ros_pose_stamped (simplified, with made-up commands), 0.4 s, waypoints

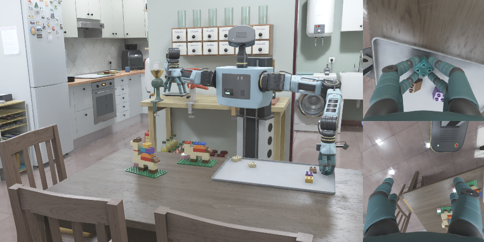R 292 -318 334, 0 0 -100, 0 100 0, 112, tips 19 -66 131, 19 66 131, -19 66 131, -19 -66 131. L 257 597 25, 0 0 -100, 82 57 0, 15, tips 19 16 131, 19 -16 131, -19 -17 131, -19 17 131. Camera 1879 1183 609, -72 -66 -21, -67 74 -2
right_pose: {position: {x: 0.2917, y: -0.3177, z: 0.3342}, orientation: {x: 0.000, y: -1.000, z: 0.001, w: 0.001}}
right_gripper: {position: 0.1117}
right_thumb: {thumb_x: 0.0186, thumb_y: -0.0659, thumb_z: 0.1311}
right_index: {index_x: 0.0186, index_y: 0.0657, index_z: 0.1312}
right_middle: {middle_x: -0.0186, middle_y: 0.0657, middle_z: 0.1312}
right_ring: {ring_x: -0.0186, ring_y: -0.0657, ring_z: 0.1312}
left_pose: {position: {x: 0.2573, y: 0.5966, z: 0.0252}, orientation: {x: -0.463, y: -0.887, z: 0.001, w: 0.001}}
left_gripper: {position: 0.0154}
left_thumb: {thumb_x: 0.0185, thumb_y: 0.0161, thumb_z: 0.1311}
left_index: {index_x: 0.0186, index_y: -0.0155, index_z: 0.1314}
left_middle: {middle_x: -0.0186, middle_y: -0.0171, middle_z: 0.1310}
left_ring: {ring_x: -0.0186, ring_y: 0.0170, ring_z: 0.1311}

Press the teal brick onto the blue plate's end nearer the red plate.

right_pose: {position: {x: 0.2915, y: -0.3178, z: 0.3342}, orientation: {x: 0.000, y: -1.000, z: 0.001, w: 0.001}}
right_thumb: {thumb_x: 0.0186, thumb_y: -0.0658, thumb_z: 0.1312}
left_pose: {position: {x: 0.2567, y: 0.5967, z: 0.0246}, orientation: {x: -0.463, y: -0.887, z: 0.001, w: 0.001}}
left_gripper: {position: 0.0074}
left_thumb: {thumb_x: 0.0185, thumb_y: 0.0111, thumb_z: 0.1307}
left_index: {index_x: 0.0186, index_y: -0.0096, index_z: 0.1302}
left_middle: {middle_x: -0.0186, middle_y: -0.0125, middle_z: 0.1301}
left_ring: {ring_x: -0.0186, ring_y: 0.0116, ring_z: 0.1304}
